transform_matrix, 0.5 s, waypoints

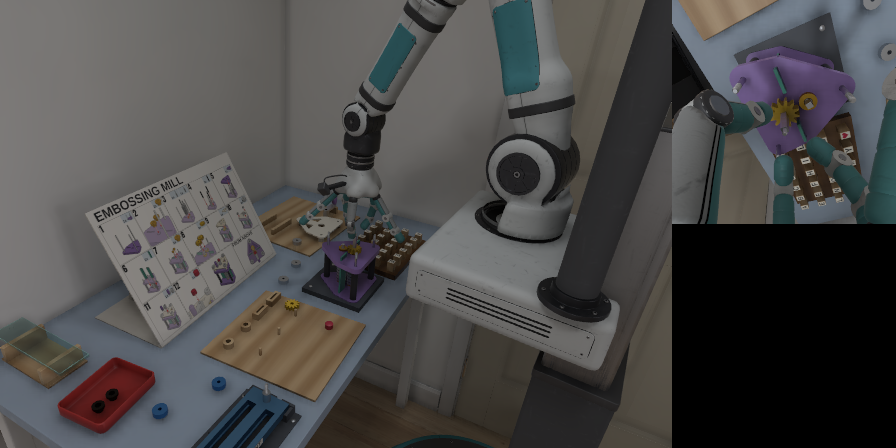R 408 -46 177, 0 0 -100, 33 -94 0, 41, tips 0 -29 146, 112 -36 130, 17 23 146, -17 23 146, -108 -35 134. Base. Camera -65 792 686, 47 -75 -46, -83 -55 5
matrix: 0.943 0.332 0.004 0.408 0.332 -0.943 0.003 -0.046 0.005 -0.002 -1.000 0.177; gripper: 0.041; thumb: 0.000 -0.029 0.146; index: 0.112 -0.036 0.130; middle: 0.017 0.023 0.146; ring: -0.017 0.023 0.146; little: -0.108 -0.035 0.134
base: 0.000 0.000 0.000

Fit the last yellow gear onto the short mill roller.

matrix: 0.977 0.215 0.001 0.449 0.215 -0.977 0.003 0.041 0.001 -0.002 -1.000 0.183; gripper: 0.043; index: 0.113 -0.036 0.129; middle: 0.017 0.024 0.146; ring: -0.017 0.024 0.147; little: -0.113 -0.037 0.129
